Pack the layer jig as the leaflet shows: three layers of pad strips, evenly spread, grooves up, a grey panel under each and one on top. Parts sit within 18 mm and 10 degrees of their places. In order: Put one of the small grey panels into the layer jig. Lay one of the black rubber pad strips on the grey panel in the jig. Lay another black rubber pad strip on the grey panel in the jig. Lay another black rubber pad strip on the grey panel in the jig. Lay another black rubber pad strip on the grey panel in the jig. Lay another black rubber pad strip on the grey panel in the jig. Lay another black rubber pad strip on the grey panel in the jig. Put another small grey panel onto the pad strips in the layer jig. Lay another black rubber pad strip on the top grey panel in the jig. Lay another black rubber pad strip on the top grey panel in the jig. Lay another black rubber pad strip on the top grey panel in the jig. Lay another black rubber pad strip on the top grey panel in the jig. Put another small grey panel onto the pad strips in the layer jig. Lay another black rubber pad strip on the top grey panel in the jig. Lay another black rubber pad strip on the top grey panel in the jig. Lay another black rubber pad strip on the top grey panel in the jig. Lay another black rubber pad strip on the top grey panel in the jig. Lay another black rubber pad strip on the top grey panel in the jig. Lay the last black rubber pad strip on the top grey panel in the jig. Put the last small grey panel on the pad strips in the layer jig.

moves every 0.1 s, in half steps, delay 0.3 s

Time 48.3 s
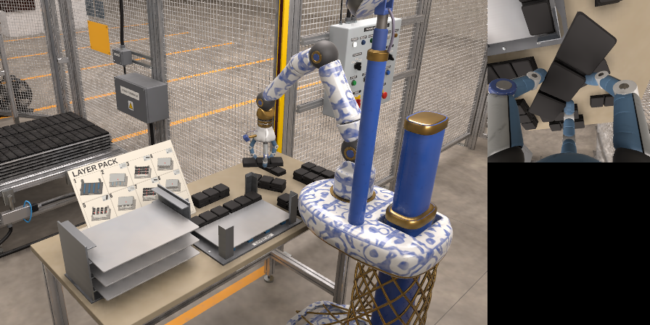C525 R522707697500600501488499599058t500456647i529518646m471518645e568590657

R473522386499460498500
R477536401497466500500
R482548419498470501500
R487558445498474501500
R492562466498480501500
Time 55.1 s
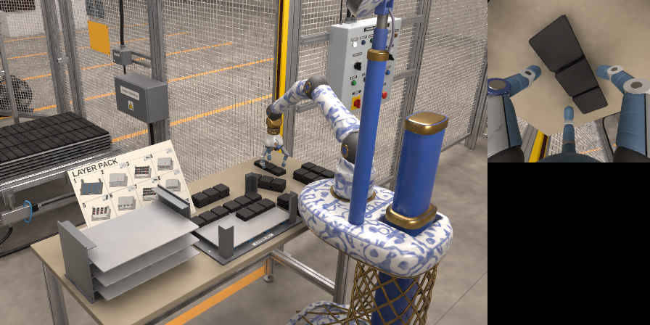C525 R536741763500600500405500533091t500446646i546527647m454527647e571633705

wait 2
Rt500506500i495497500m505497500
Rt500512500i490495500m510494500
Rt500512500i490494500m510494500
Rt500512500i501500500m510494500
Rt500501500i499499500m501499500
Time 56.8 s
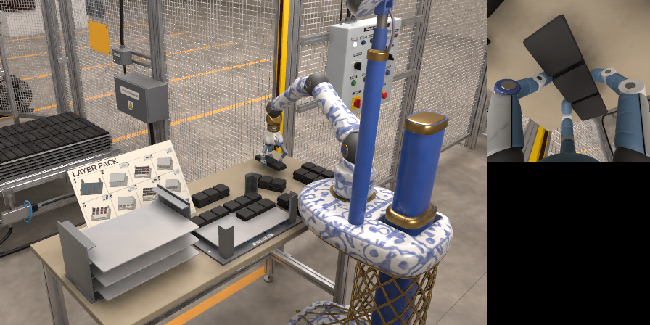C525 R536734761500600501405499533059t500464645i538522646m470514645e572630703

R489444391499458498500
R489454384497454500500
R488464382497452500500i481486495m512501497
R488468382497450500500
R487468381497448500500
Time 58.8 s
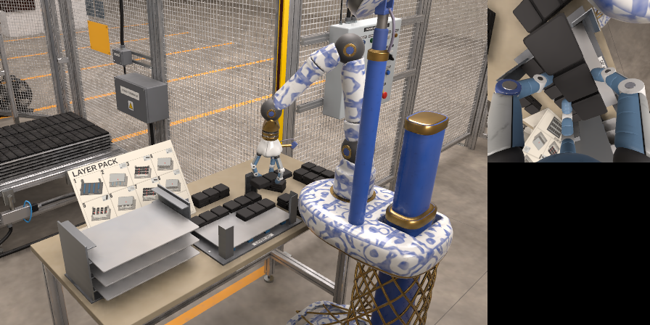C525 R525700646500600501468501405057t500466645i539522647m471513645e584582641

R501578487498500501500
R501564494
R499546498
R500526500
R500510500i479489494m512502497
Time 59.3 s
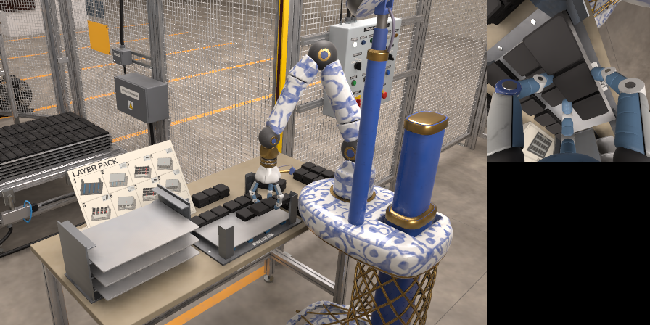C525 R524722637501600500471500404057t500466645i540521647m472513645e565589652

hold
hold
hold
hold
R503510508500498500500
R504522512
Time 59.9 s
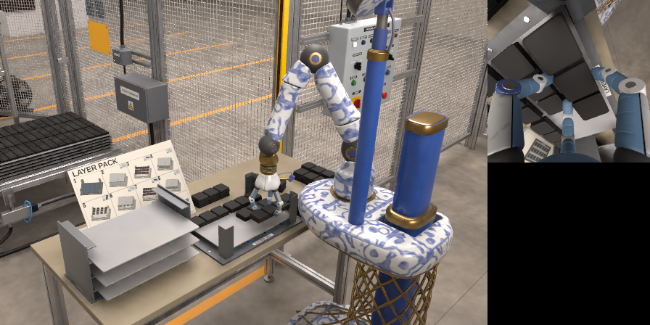C525 R523727637500600500470500404057t500467645i540521647m473514645e559593652

R503528510
R501530504
R500526500i478490494
R502520499
R502510499
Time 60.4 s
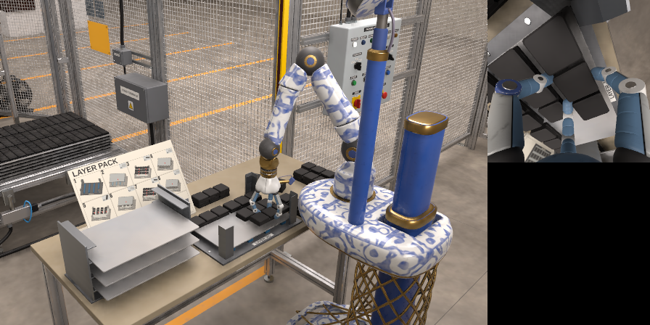C525 R524732639500600500471500404057t500467645i540521647m473514645e556595653

R500502500
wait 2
Rt500504499i484491497m508499498
R500498500t500501500i494497500m503500500
R500496500t500499500i501500500m500501500
R500494500t500499500i501501500m499501500
R500494500t500498500m499502500
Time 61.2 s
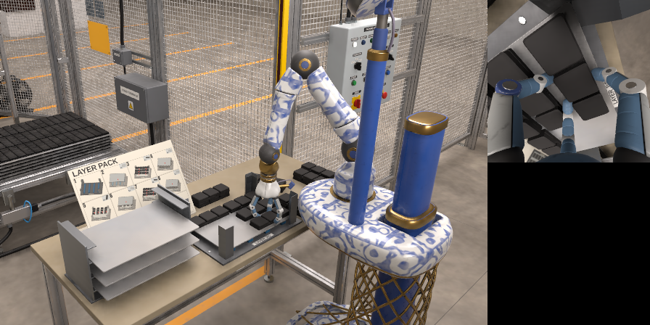C525 R524736639500600500471500404057t500467645i540522646m472514645e551597652

R500492500t500498500i500500499m498502500
R501478502t500492500i503502499m493505500
R502460503t500488501i504503500m488509501
R507436512501504502500i504503500m490508501
R513418525500508500500t500495501i500501500m495504501
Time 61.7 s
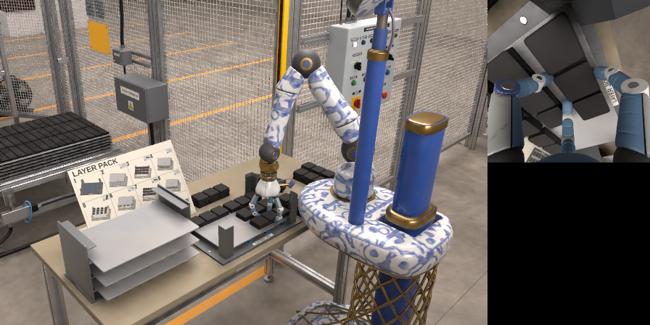C525 R524734639500600500471500404063t500464645i543524647m470515645e553597652

R522420541498510501500i498499500
R531434559500510500500i496498500
R542452581499512498500i496497500
R551466596499512498500i496498500
R557482605499514498500
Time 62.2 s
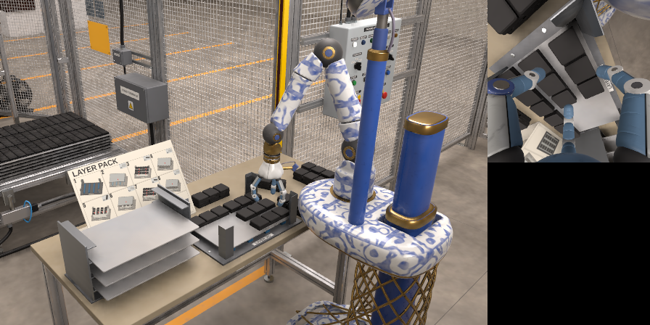C525 R527717644499600500467500406082t500453646i546527646m459523646e573587652

R558496606502514499500i498499500
R561502607502514499500
R564504607502514499500
R565504606502516499500
R565504606502516499500
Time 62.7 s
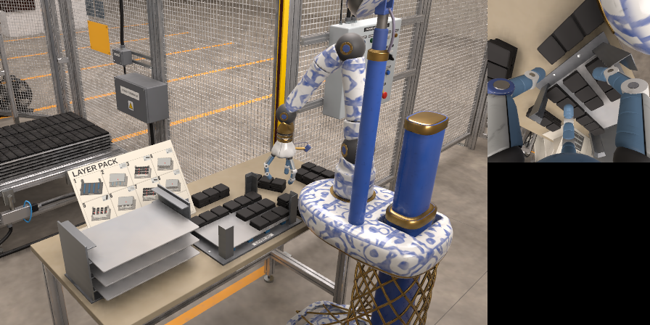C525 R541709669499600500456499410078t500453646i541524646m459523646e588583650

R565506606503516498500
R567506605503514498500
R569506603502514499500
R569506603502516499500e535526554
R567510605503516498500
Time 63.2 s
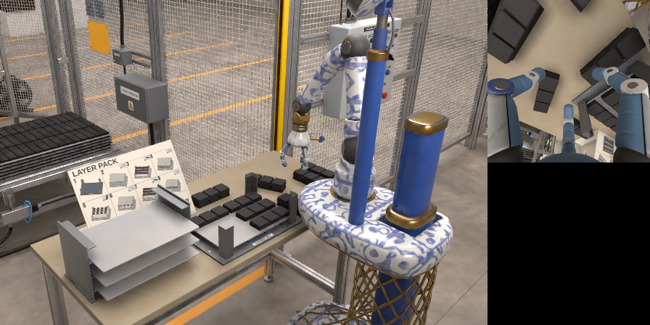C525 R558710698499600499443499418078t500453646i541524646m459523646e594585660

R569516603503514498500
R564526597502512499500
R558536586502512499500
R546546566502510499500
R529552543503508498500
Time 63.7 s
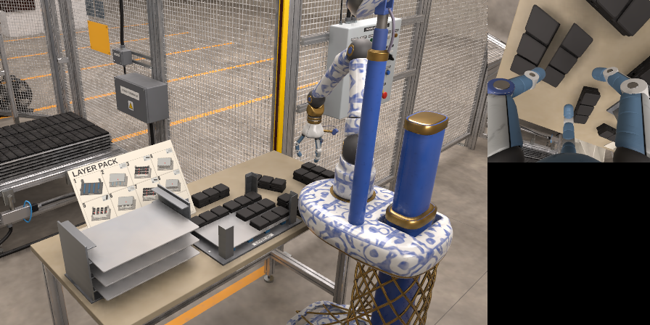C525 R576713726499600499433499426078t500453646i541524646m459523646e603593675

R515546524
R504534509
R500518503
R500508500
hold
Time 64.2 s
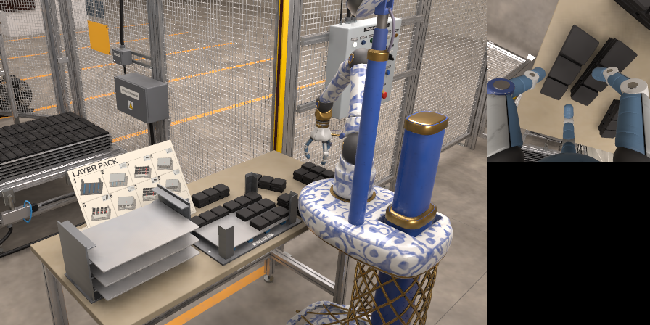C525 R587724741500600499427499432078t500453646i541524646m459523646e608603689

hold
R493516498t500497500i503501500m497502500
R488532494t500493500i506503500m494504500
R492540496
R498542497
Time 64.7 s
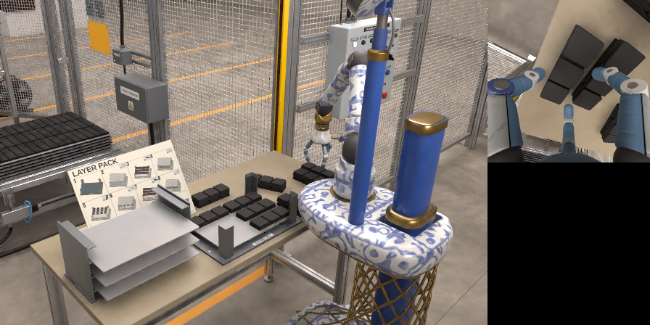C525 R587727742500600500427500432078t500453646i541524646m459523646e607605690

R499536498
R500526500i501501500
R500512500
R500504500
R500500500
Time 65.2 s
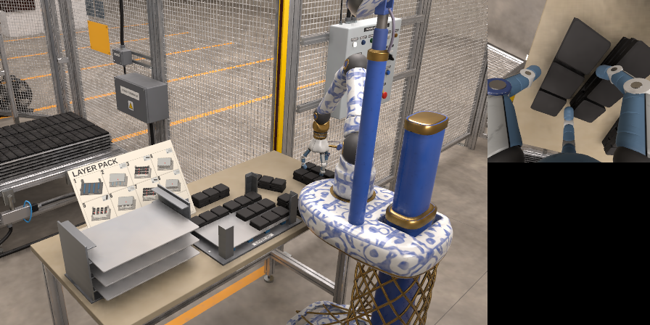C525 R585736741500600500427500432091t500446646i546526646m454527646e605610695

hold
Rt500503500i497499500m503498500
Rt500509500i493496500m508496500
Rt500512500i490494500m511494500
Rt500512500i490494500m511494500
Ri490494500m510494500
Rt500502500i498498500m502498500
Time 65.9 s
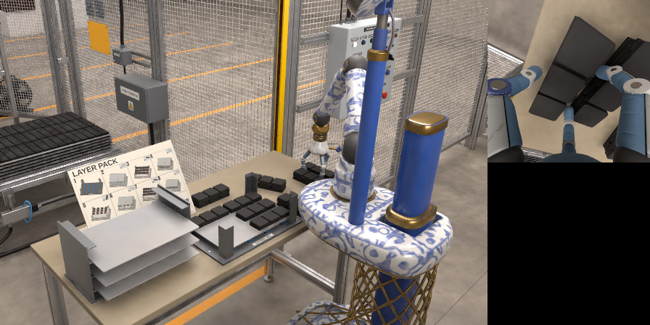C525 R585739741500600500427500432085t500449646i544526646m456525646e605611696

Rt500508498i493495498m506494498
Rt500514497i488491496m512490496
R500496500t500515497i487490496m514489496
R500476500t500518496i488489496m514488496
R499452498i490489497m509490497
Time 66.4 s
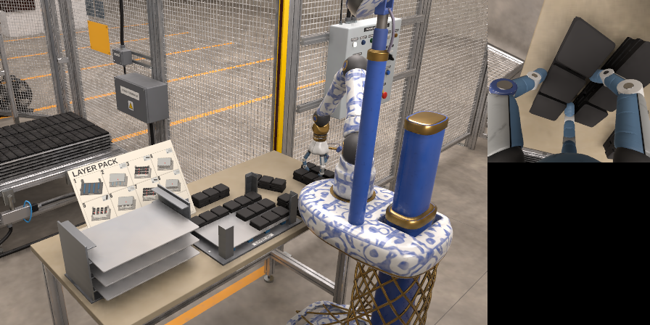C525 R585738741500600500427500432068t500456647i535522647m465522647e605611696

R493430490t500517496i492489497
R482418479498500501500i493488497m506489497
R467422462498504501500
R455432449498512501500
R441448434498522501500i494487497m505488497
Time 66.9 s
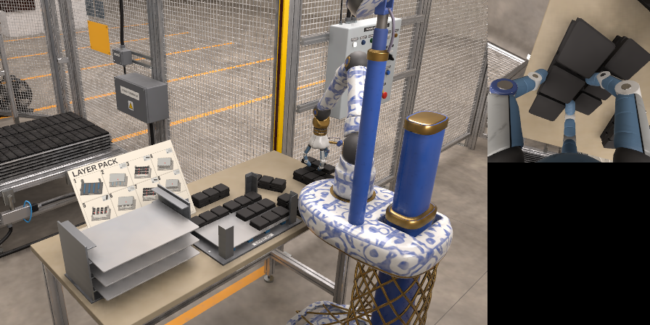C525 R584729740500600501427500432059t500457647i530520645m472519645e606605691

R433462423498528501500
R424476414497532500500
R419486410497536500500
R418492409498538501500i495487498m504488498
R420494408498540501500
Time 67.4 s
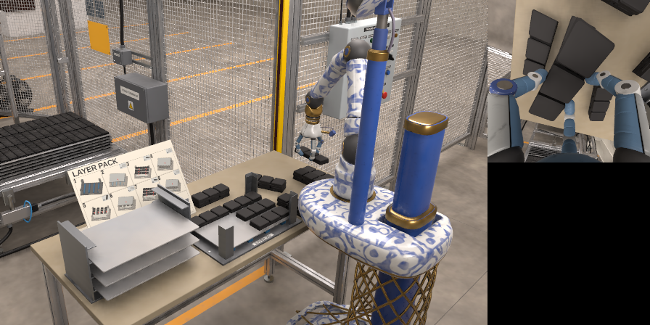C525 R571712725499600501418500443059t500457647i530519645m471518645e599592674

R420496408498542501500
R418496409498542501500
R420496408496542501500i496487497m503488498
R420496408497542502500
R420496408498542501500
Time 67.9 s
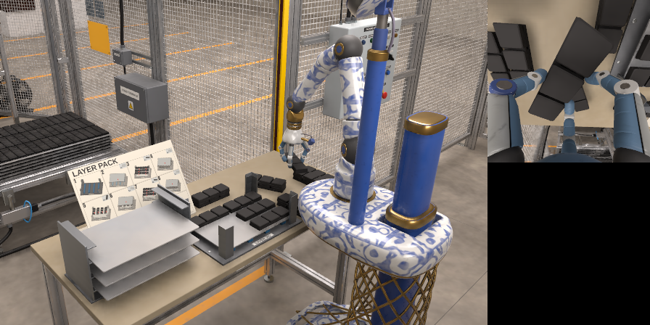C525 R549710700500600501403500477059t500456647i530518646m471518645e587586661

R419496406498542501500
R417496407498542501500
R418496409498542501500
R420496408498542501500
R420496408497540502500
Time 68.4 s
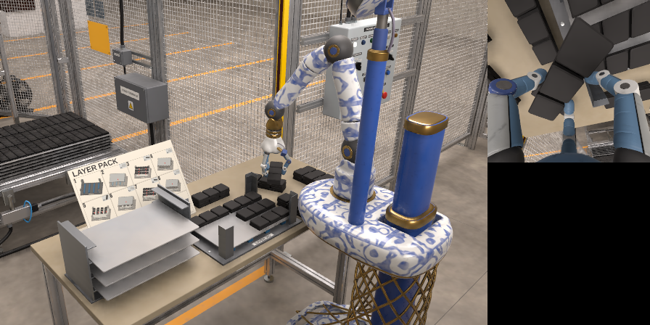C525 R528709675500600501401500516059t500456646i530518646m471517646e577586653

R420496408497538502500
R420500408498538501500
R421508409498536501500e439528481
R423518412498532501500
R433534425498524501500
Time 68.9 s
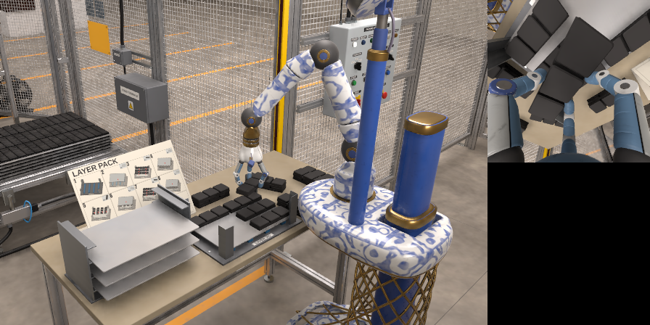C525 R506708650500600500415500552059t500456646i530518646m471517646e564589647

R447546437500514503500
R464556457500508503500
R478560474
R489552488
R495536496
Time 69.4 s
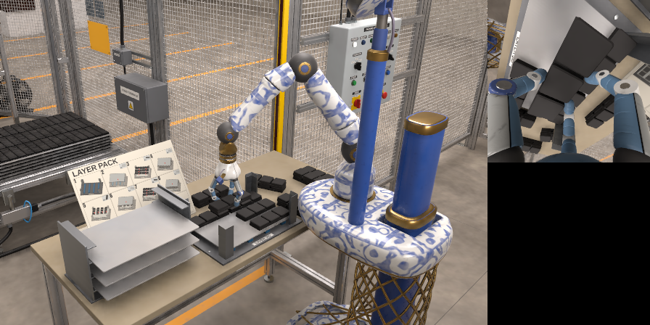C525 R487715629500600500431500573059t500456646i530518646m471517646e547598640

R500518500
hold
hold
hold
hold
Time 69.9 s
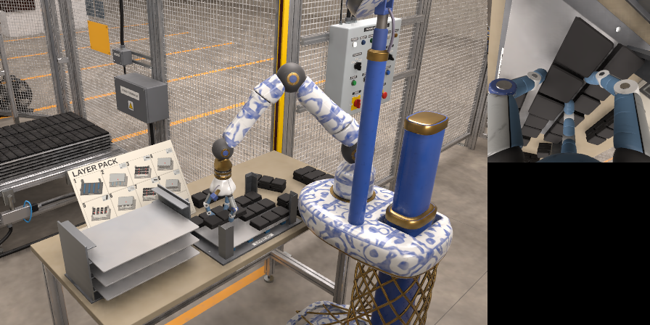C525 R483726625500600500432500574059t500456646i530518646m471517646e539605638

R492510499500498500500
R485524496499498498500
R489532498499498498500
R494532499
R500528500
R500522500
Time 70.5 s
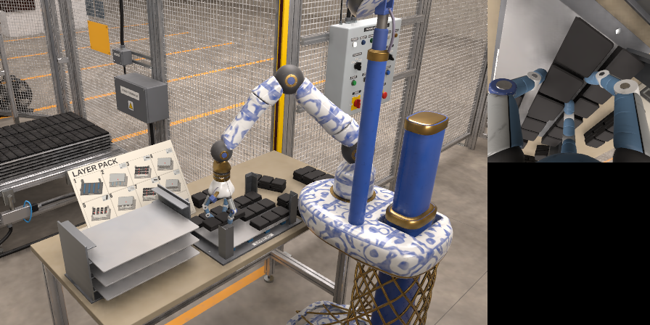C525 R482729625500600500432500573059t500456646i530518646m471517646e537608639

R500512500
hold
hold
R500500500t500509499i497495499m502495499
R500498500t500501500i500500501m501500500
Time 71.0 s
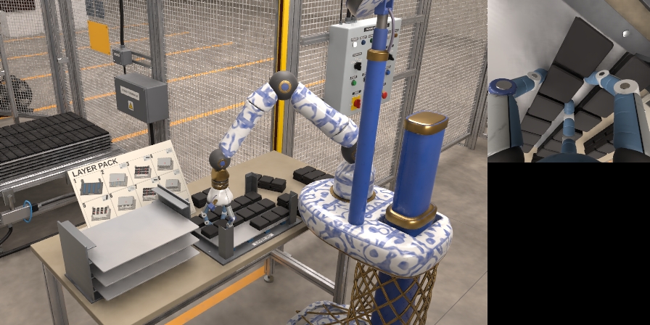C525 R481735625500600500431500572059t500456646i530518646m471517646e533612638

Rt500499500i501500500m499500500
R500496500t500499500i502500500m498500500
R500494500t500499500m497500500
R500490500t500499500i503500500m497500500
R501478502t500496500i510504500m489504500
R499462506i511505500m487505501
R496448525i507504500m491504500
